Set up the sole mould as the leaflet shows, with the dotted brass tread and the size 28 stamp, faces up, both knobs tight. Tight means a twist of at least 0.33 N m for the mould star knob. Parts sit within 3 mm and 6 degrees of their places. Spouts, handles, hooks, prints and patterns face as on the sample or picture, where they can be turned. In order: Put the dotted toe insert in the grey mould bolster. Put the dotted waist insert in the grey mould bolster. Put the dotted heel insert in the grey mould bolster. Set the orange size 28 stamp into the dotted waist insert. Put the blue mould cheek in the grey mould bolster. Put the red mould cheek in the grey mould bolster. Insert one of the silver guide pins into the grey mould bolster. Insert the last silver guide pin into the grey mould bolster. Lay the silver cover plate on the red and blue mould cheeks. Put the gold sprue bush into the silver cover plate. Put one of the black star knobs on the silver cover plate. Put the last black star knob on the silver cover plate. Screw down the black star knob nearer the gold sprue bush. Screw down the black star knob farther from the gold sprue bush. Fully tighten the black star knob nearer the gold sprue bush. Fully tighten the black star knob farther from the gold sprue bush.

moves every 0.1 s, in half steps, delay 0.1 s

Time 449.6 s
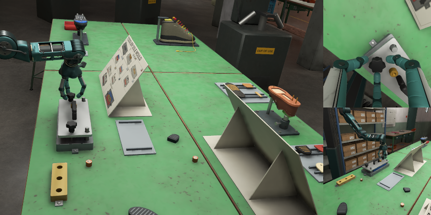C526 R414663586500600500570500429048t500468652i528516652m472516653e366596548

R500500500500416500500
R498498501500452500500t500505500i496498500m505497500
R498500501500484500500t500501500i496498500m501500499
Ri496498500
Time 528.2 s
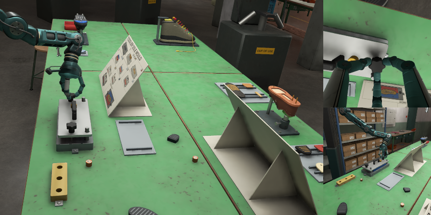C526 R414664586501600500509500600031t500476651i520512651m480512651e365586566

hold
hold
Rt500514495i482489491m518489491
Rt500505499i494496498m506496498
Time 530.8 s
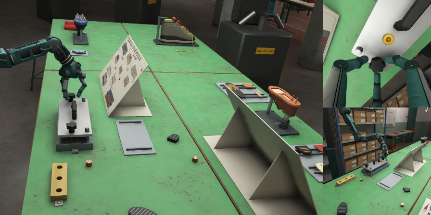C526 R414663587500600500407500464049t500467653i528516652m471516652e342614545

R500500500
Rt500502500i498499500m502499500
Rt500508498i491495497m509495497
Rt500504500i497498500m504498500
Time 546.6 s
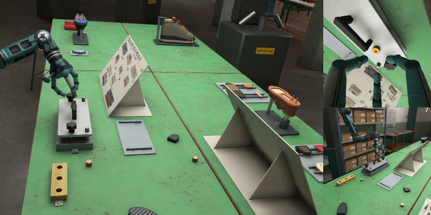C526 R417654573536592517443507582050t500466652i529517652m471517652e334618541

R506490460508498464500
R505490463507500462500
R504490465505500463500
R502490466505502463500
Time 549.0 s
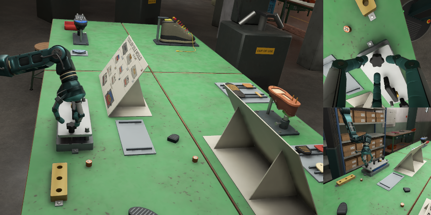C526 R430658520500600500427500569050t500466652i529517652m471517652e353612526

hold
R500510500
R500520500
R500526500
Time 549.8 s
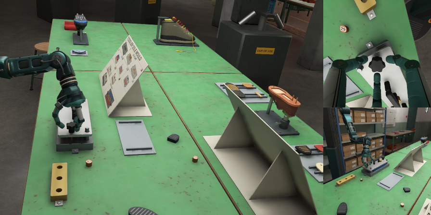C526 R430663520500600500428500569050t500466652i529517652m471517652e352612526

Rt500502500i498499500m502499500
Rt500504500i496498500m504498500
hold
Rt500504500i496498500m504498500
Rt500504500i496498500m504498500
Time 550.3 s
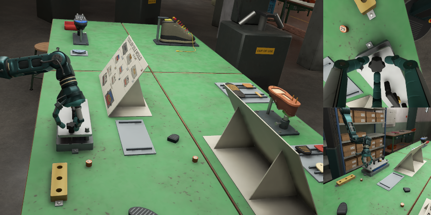C526 R430663520500600500428500569043t500470652i526515652m474515652e352612526

Rt500504500i496498500
Rt500504500i496498500m503498500
Rt500501500i496498500m503498500
Rt500499500i501500500m503498500
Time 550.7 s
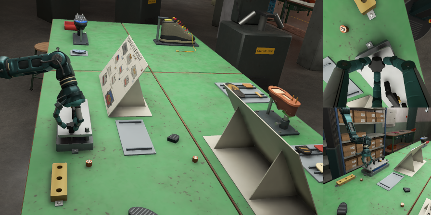C526 R430663520500600500428500569035t500473652i522513653m478513652e352612526

Rm504498500
Rt500504499i494497498m504498499
Rt500513496i484491493m514492493
Rt500513495i483490492m514492492
Rt500514494i482490491m517490491
R500500500t500515494i481489490m517490491
Rt500514494
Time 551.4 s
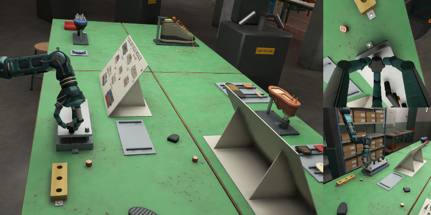C526 R430663520500600500428500569031t500475652i521512652m480511652e352612526

hold
R500500500500508500500
R500500500501544502500
R500500500501584502500
R500500500500604500500
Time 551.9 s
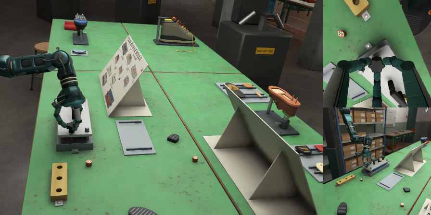C526 R430663520500600501444499583031t500475652i520512652m480511652e354611527

R500500500500608500500
R500500500500606500500
R500500500500606500500t500511496i485492494m513492494
R500500500501604502500t500504499i495497498m505497498
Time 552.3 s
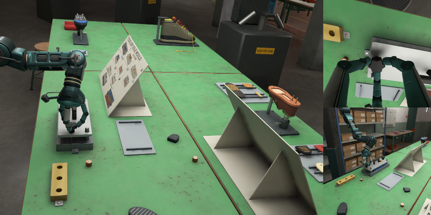C526 R431663520501600500519499598031t500475652i520512652m480511652e366601529

R500500500501598502500t500499500i501500500m499500500
R498500501500566500500t500499500m499501500
R498500501500528500500t500498500i501501500m498501500
Rt500498500i502501500
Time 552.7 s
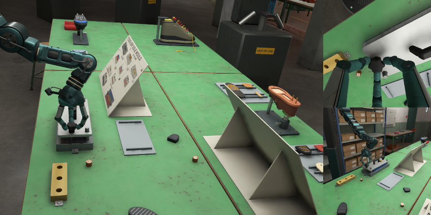C526 R431663520501600500570500572035t500473652i522513652m478513652e379586528

Rt500495500i506503500m494503500
Rt500494500i506503500m493504500
Rt500497500
R500500500t500499500m497502500
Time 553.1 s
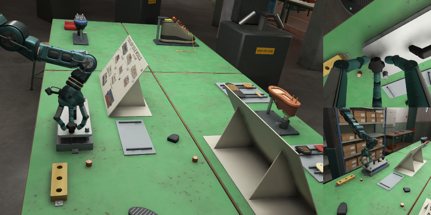C526 R430663520500600500570499571047t500467652i527515652m473516652e380585528

R500500500500474500500
R500500500500436500500
R498500501500412500500
R496500502497404499500
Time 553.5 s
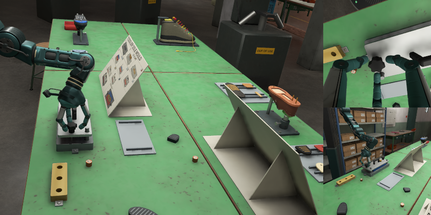C526 R431663520500600501546499589049t500467652i528516652m471517652e376591529

R498500501497402499500
R498500501500402500500
R500500500500404500500
R499500498500404500500
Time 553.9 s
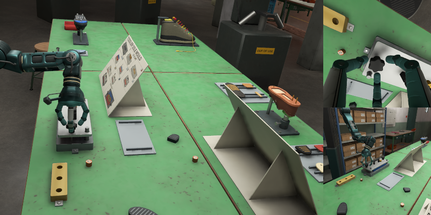C526 R431663520500600501476499597049t500467652i528516652m471517652e362605529

R497500499500404500500
R497500499500404500500
R497500499500404500500t500505500i496498500m504498500
R500500500499404498500
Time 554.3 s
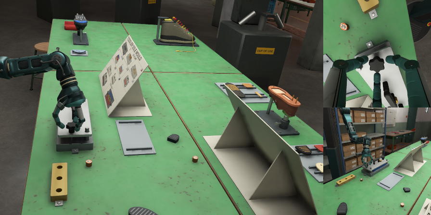C526 R430663520499600500418499558049t500467652i528516652m471517652e352612526

R502500499499428498500t500505500i496498500
R501500497500466500500t500505500i496498500m504498500
Rt500505500i496498500m504498500
Rt500505500i496498500m504498500
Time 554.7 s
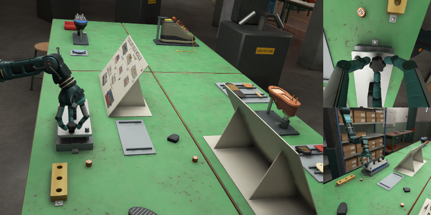C526 R431663520500600500402500519037t500474652i524514652m476514652e348614523

Rt500499500i501500500m504498500
Rt500499500m504498500
R498502501500524500500t500502499i498499499m501500500
R498502501500562500500t500511496i488493495m510494495
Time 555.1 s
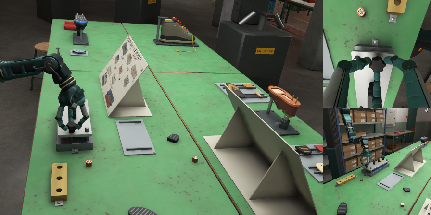C526 R430663520499600500402499522036t500474653i524514653m479512653e348614523

R500500500500588500500t500515494i482490492m515492492
R500500500500598500500t500517493i481489491m517490491
R500500500500598500500t500519492i479488490m519489490
R500498500500598500500t500517493i481489491m517490491
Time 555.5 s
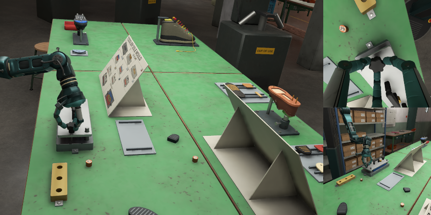C526 R430663520500600501434499575032t500475652i522513652m480512652e352612526

R498498501500598500500t500518492i480488490m519489490
R498498501500598500500
R498498501500598500500
R499498503501598502500t500519492i479488489m520488489
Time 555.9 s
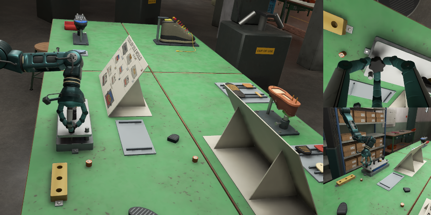C526 R431663520501600500500500600032t500475652i522513652m480512652e363604529

R499498503501596502500t500509497i489494496m510494496
R499498503500596500500t500499500i500500501m500500501
R496498502500572500500i501501500m499501500
R496498502500534500500t500499500i501501500m499501500
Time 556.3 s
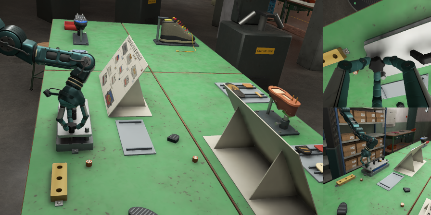C526 R431663520500600500564500577035t500473653i523513653m479512653e377590529

Rt500499499i502501499m499501499
Rt500498499i503502499m499501499
Rt500495499i505503500m495503499
Rt500494500m494503500
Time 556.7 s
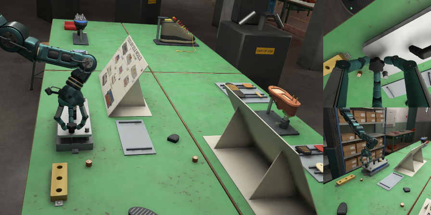C526 R430663520500600500570500572041t500471652i525514652m476514652e379586528

Rt500496500
R502500499500480500500t500499500m498501500
R503502501500442500500
R501502502500412500500
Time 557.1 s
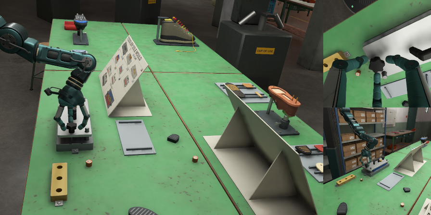C526 R431663520500600500555499584050t500466652i528516652m471517652e376591529

R496500502500404500500
R496498500500404500500
R497500499500404500500
R500500500500402500500
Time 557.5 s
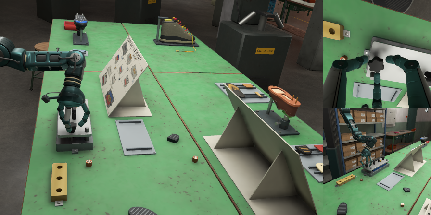C526 R430663520500600501496499600049t500467652i528516652m471517652e366602529

R500500500499402498500
R499500498499404498500
R497500499500404500500
R497500499500404500500t500504500i496498500m503498500
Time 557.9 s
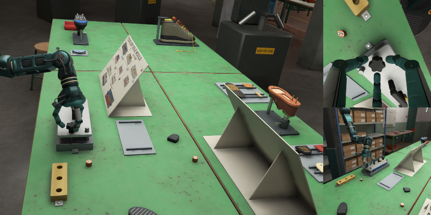C526 R431663520500600500431499572049t500467652i528516652m471517652e354611527

R499500498500404500500
R501500497499426498500t500504500i496498500
R502500499499464498500t500504500i496498500m503498500
R500502500500490500500t500504500i496498500m503498500
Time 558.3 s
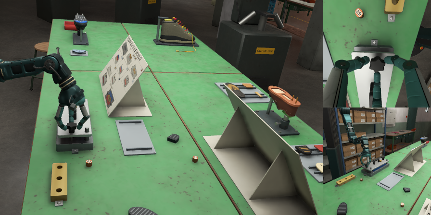C526 R431663520500600500402500521042t500471652i525514652m474515652e348614523

R498502501t500504500i499500500m503498500
Rt500504501m503498501
Rt500499501m503498501
R498502501500522500500t500499500m504498500
R498502501500560500500t500505498i495497498m504497498
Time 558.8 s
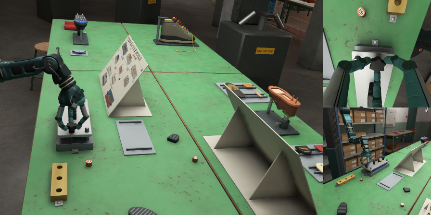C526 R431663520500600500402500521037t500473653i525514653m477513653e348614523

R500500500500586500500t500515494i485491493m514492493
R502500499500596500500t500521492i480488490m519489490
R500500500500598500500t500522490i479487489m520488489
R498498501500598500500t500522490i478486488m521487488
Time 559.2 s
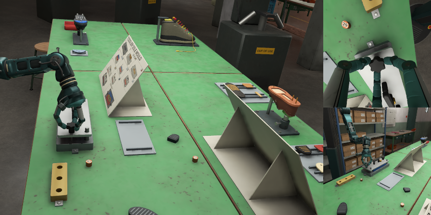C526 R431664520500600501427500568033t500475652i522513651m480512651e352612526

R498498501501598502500t500523489i476485486m523486486
R499498503499598503500i476485486m523486486
R497498503499596503500i476485486m523486486
R497498503500596500500i476485486m523486486
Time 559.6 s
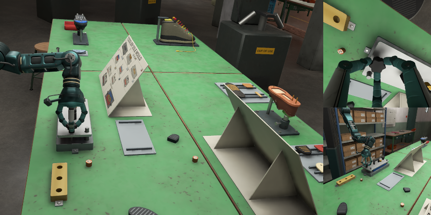C526 R431664520500600500489500599031t500476652i522513651m480511651e363604529

R497498503500598500500t500512495i487492494m512492494
R499498503501598502500t500501500i500500501m501500500
R497496503503576501500t500499500i501500500m499500500
R497496503500538500500t500498500i502501500m499501500
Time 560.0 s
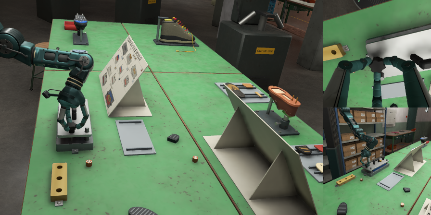C526 R431664520500600500557500582032t500475652i522513651m480512652e377590529

R498500501500512500500t500498499i502501499m499501499
Rt500498500i503502500m499501500
Rt500494500i505503501m495503500
R500498500m493504500
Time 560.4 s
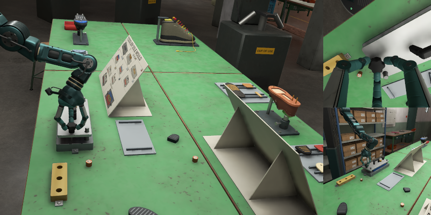C526 R430663520500600500570500571038t500472652i524514651m477513652e380585528

Rm494503500
Rm497502500
R500500500500482500500m500500501
R501500502500444500500
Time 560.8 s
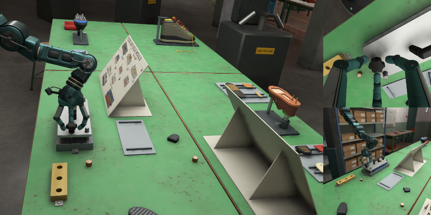C526 R430663520500600500570500571049t500467653i528516652m471517652e380585528

R498502501500414500500
R498500501500404500500
R498500501500404500500
R498500501500404500500
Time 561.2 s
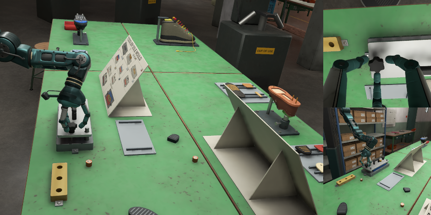C526 R431663520500600501524499597049t500467653i528516652m471517653e370598529

R497500499500402500500
R500500500499402498500
R500500500499404498500
R497500499500404500500
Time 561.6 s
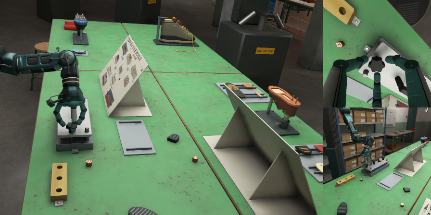C526 R431663520500600500454499589049t500467653i528516652m471516653e357609528

R499500498500404500500t500505500i496498500m505497500
R499500498500404500500
R499500498499422498500t500505500i496498500m505497500
R501500497499458498500t500505500i496498500m505497500
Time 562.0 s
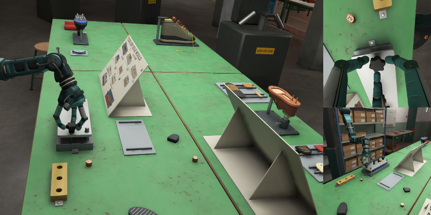C526 R430663520499600500407499537042t500470653i526515652m474515653e349614524

Rt500505500i496498500m505497500
Rt500505500i496498500m505497500
R498502501t500503500i500500499m501499500
Rt500507497i490494496m510494495
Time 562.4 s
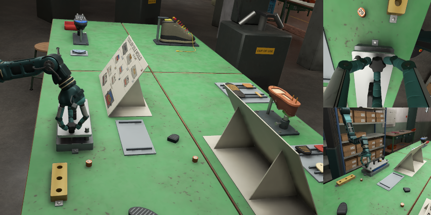C526 R431663520500600500402500519034t500475653i523513653m479512653e348614523

R498502501501520502500t500515493i480489490m520488489
R498502501501558502500t500522489i472484484m528484483
R498500501500588500500
R498500501500600500500i474485485m526485484
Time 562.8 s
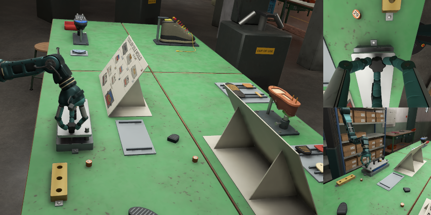C526 R431663520499600500407499537031t500476652i522512652m480512652e349614524

R498500501500604500500
R498500501500606500500
R496500495497588503500m523487486
R488500492497550503500i471482483m516491490
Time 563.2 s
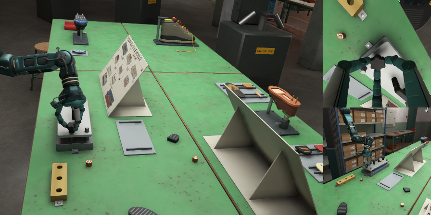C526 R432663521501600501455500589030t500474653i525514653m486508650e357609528

Ri469481482m512494493
Ri468479482m511494494
R480500496i468479482m512494494
R486502498501514502500t500513495i483488493m509495496
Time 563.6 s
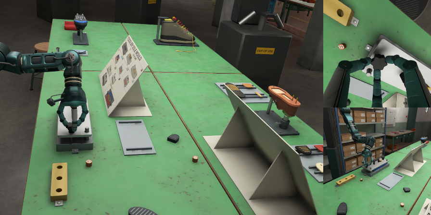C526 R432663520501600500474500596030t500476652i526515653m486508650e361606529

R488502499502536504500t500502500i501500500m503498499
R488502499500544504500t500499500i503502500m502499499
R491502500499526503500t500499500m503499499
Rt500498499i504502500m503498498
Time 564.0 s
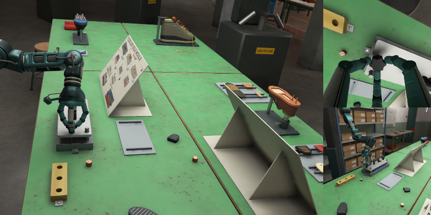C526 R431663520501600500494500600034t500474653i526515653m482510651e364603529

Rt500498499i504502500m502499498
R495502498501500502500t500494499i505503500m494504499
Rt500493500i502501500m491505501
Rt500496500i499500499m490506501
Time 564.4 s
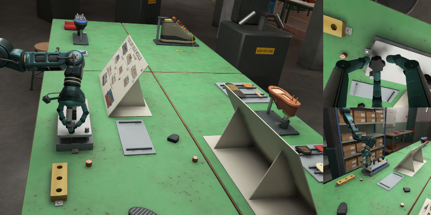C526 R431663520501600500498500600041t500471652i530518653m480512651e365603530

Ri497498499
R501498502m497502501
Rm500500501
hold
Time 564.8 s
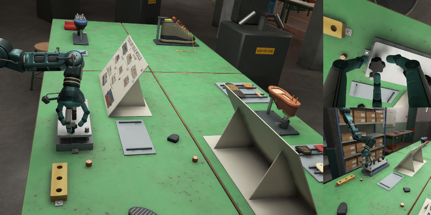C526 R430663520500600500497500600051t500467652i529517652m470517652e364603529

hold
R500500500500456500500
R500500500500412500500
R496502502500396500500
R498500501500394500500
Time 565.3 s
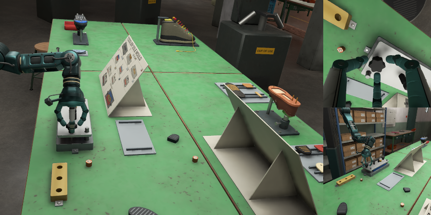C526 R431664520500600500467500594050t500467652i529517652m471517653e359607529

R497500499500394500500
R499500498500402500500
R501500497499438498500
hold
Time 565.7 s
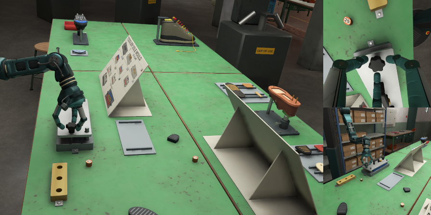C526 R430663520500600500408500540050t500467652i529517652m471517653e349614524

R499500498500496500500
Rt500502500i498499500m502499500
Rt500505499i494496498m507496498
Rt500501500i498499500m502499500
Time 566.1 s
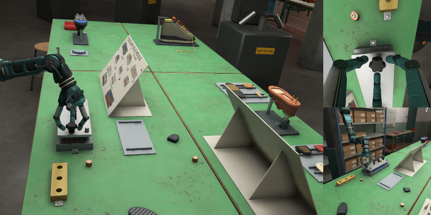C526 R430663520500600500407500536048t500468652i528516652m472516653e349614524

Rt500505499i493496498m508496498
Rt500501501i500500501m501500501
Rt500503501i497498501m503498501
Rt500503501i498499501m502499501
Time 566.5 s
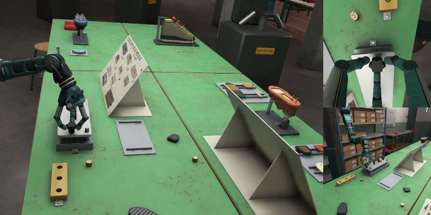C526 R430663520500600500407500536037t500472652i523513651m478513651e349614524

Rt500505500i497498500m504498500
Rt500506500i498499500m505497500
Rt500502499m502499499
Rt500509496i488493495m511494495
Rt500516492i479488489m520488488
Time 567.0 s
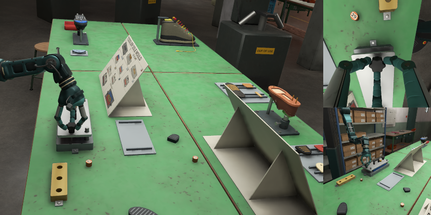C526 R430663520500600500407500536034t500475653i523513653m479512653e349614524

R500500500500506500500m519489489
R500500500500534500500m519489490
R498498501500564500500t500516493i479488489m520488489
R498498501500580500500t500518492i477487487m523487487
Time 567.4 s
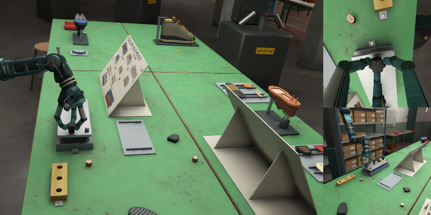C526 R430664520500600500414500550031t500476652i521512652m480512652e349614525

R500500500500584500500t500521490i474485485m525486485
R500500500500586500500m526485484
R498500496498580501500t500524489i472484484m524487486
R490500493499552503500m519490489
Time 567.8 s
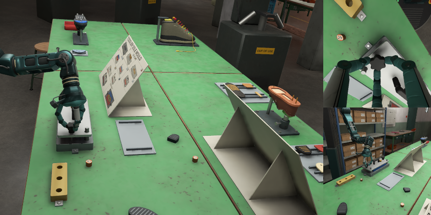C526 R432663521501600500455500590031t500474652i525514653m486508650e356609528

Rm514492492
R484500494501508502500i469481483m513493493
R488500497i468480480m516492491
R490500498499506503500t500517493i476485487m514493493
